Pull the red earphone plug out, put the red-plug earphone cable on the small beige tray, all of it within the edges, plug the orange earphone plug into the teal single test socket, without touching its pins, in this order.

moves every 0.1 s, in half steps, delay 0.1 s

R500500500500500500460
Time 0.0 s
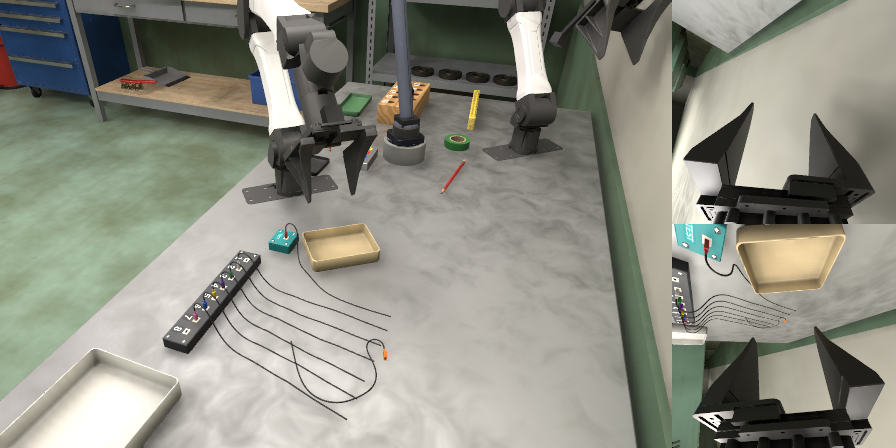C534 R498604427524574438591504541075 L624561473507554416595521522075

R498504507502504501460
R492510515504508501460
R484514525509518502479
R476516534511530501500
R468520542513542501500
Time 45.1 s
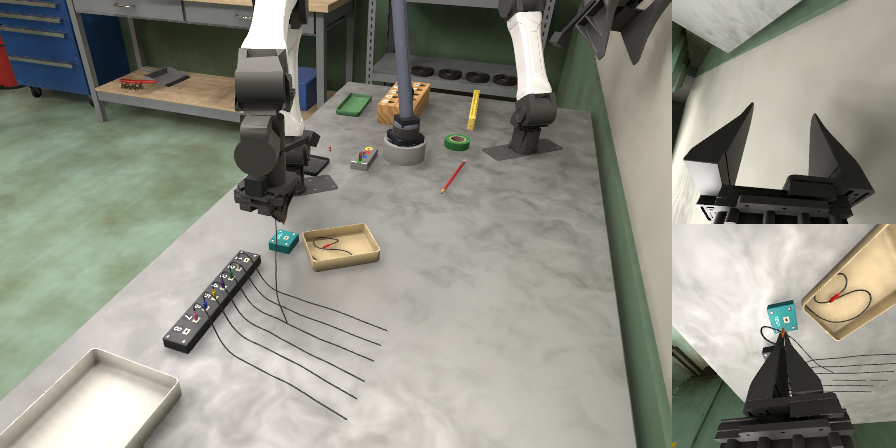C534 R477619434498600498594501465003 L624561473507554416595521522075

R505518503504498499500
R513524501503500495500
R515532500
R516538500503500495500
R514538498
R514534498
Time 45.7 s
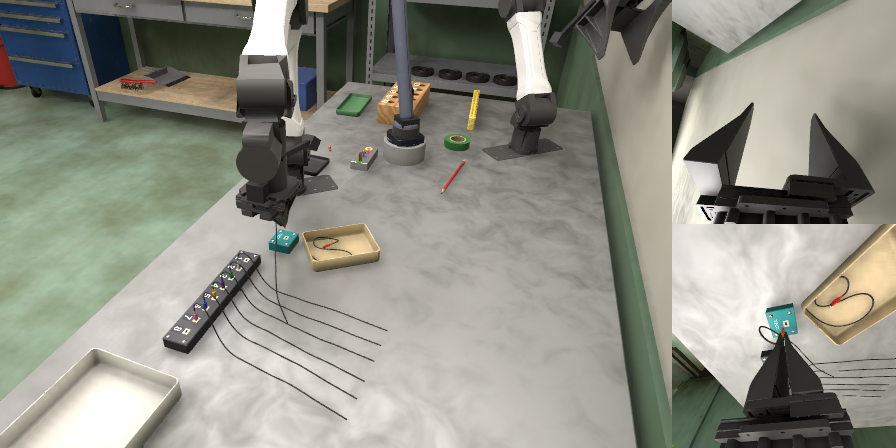C534 R478623434499600499594501465003 L624561473507554416595521522075

hold
hold
hold
hold
hold
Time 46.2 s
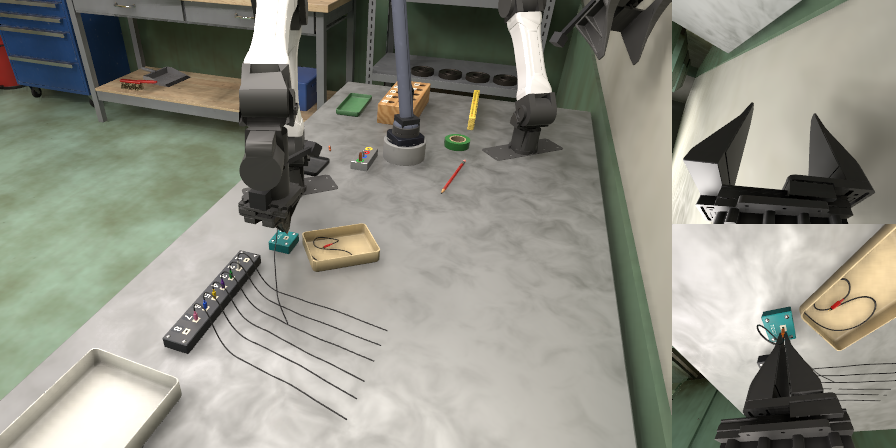C534 R478624434499600498594500465003 L624561473507554416595521522075

hold
R499514498
R494516493501504498500
hold
R496514493501504498500
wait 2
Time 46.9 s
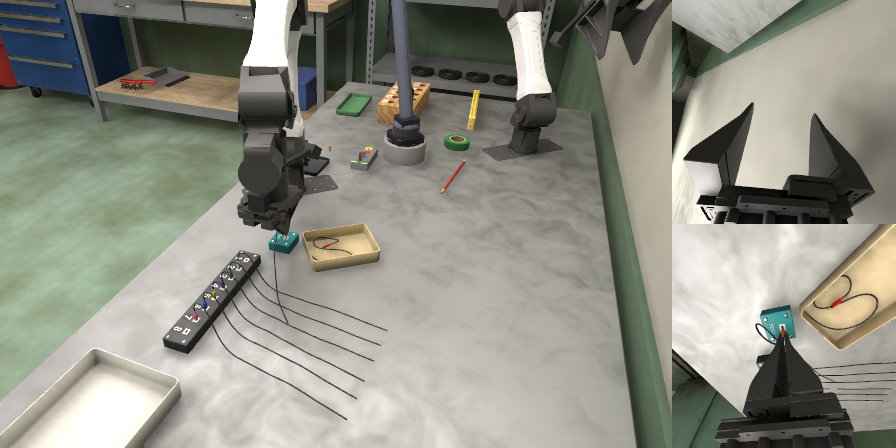C534 R478625433500600499593500464003 L624561473507554416595521522075

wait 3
R498508499
R498510501500498500500
R498512501502498499500
R499516502
R497520503
R497522503
R497524503
R497524503
hold
hold
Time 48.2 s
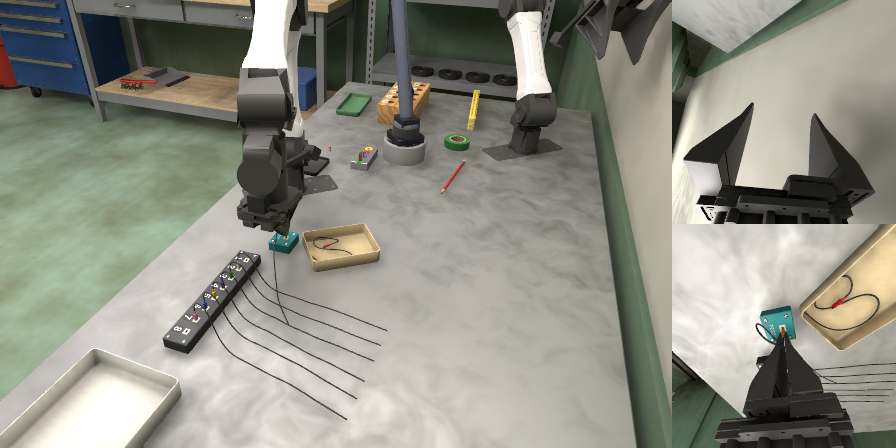C534 R477626433500600499593499464003 L624561473507554416595521522075

hold
R496518501502498501500
R498516501501498504500
R498518501
R498520501
R496522501500500506500
R494524502
R494526502
R494526502500500506500
R494526502
R494526502
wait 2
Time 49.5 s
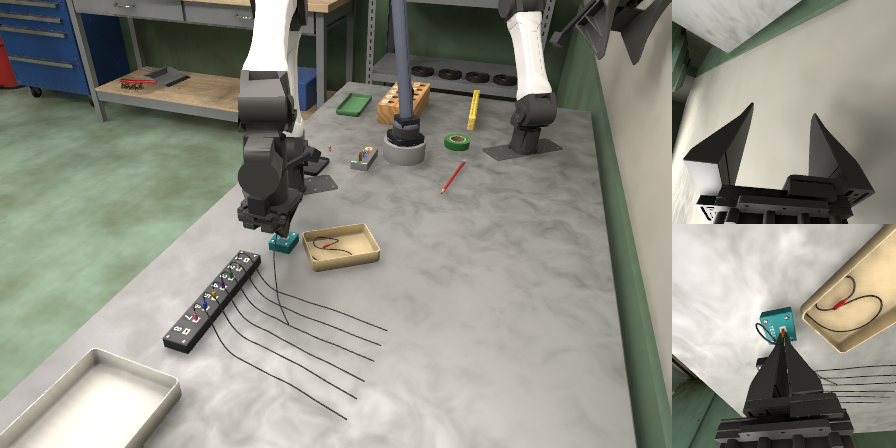C534 R477627433499600498594500465003 L624561473507554416595521522075

R494518502501500504500
R494514502502500501500
R496510499
R496504499500500500500
R497498497
R497490497
R498486494498500501500
R498482494
R498480492
hold
hold
R498490494498500501512
R499498496500498500500
R499504498
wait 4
R495496495
R491488490502498499500
R488480480
R483466469
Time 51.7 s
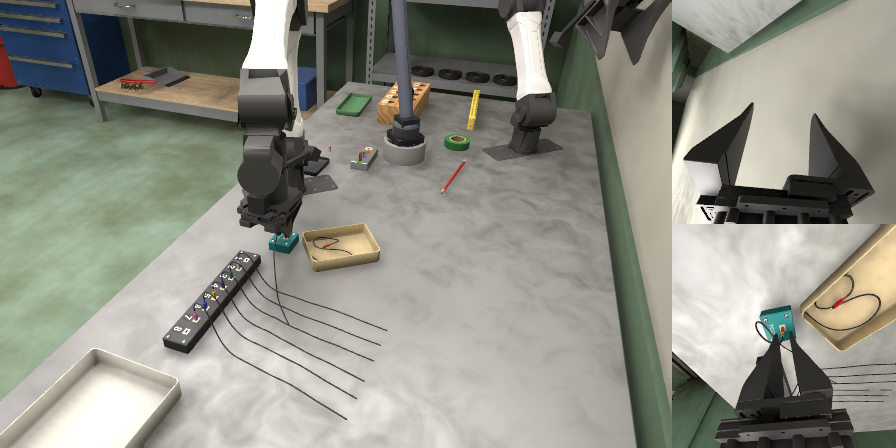C534 R477626433499600498594500465015 L624561473507554416595521522075

R479448456502498499500
R475432449
R475416447
R475406447
R479412460
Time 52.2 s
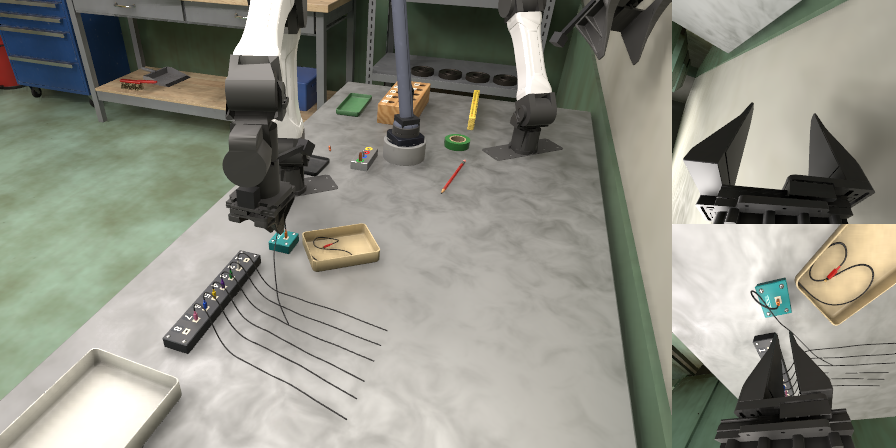C534 R474618425499600496593499464015 L624561473507554416595521522075

R483428478
R489454497512498499500
hold
hold
hold
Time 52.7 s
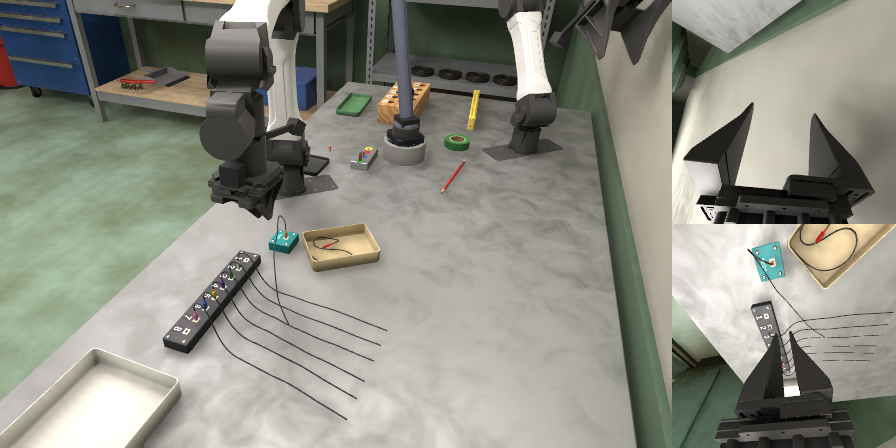C534 R472607418499600495594499465015 L624561473507554416595521522075

hold
hold
hold
R497498497
hold
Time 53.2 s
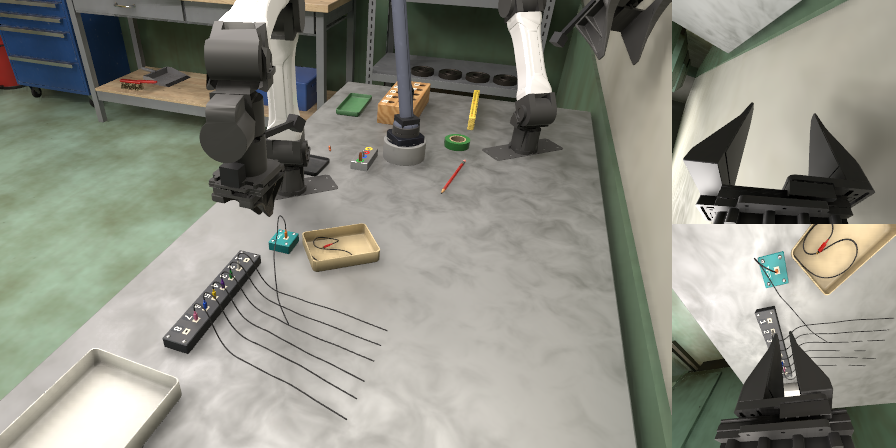C534 R472606420499600499594500465015 L624561473507554416595521522075

hold
hold
hold
hold
hold
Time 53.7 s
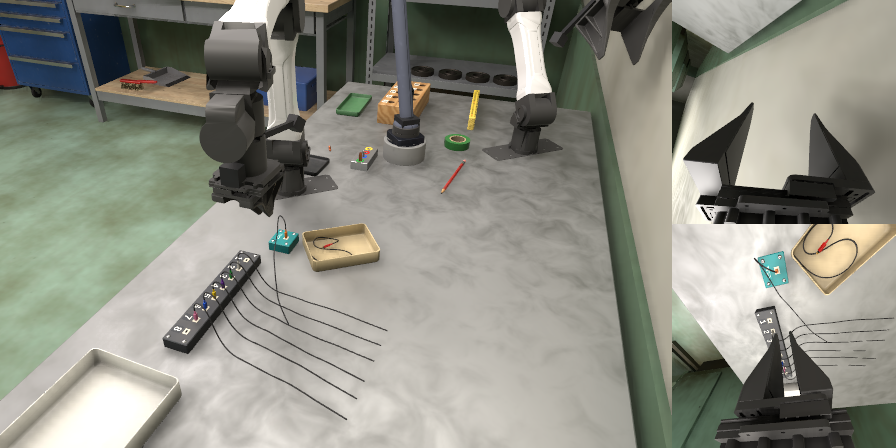C534 R472606420499600499594500465015 L624561473507554416595521522075

done
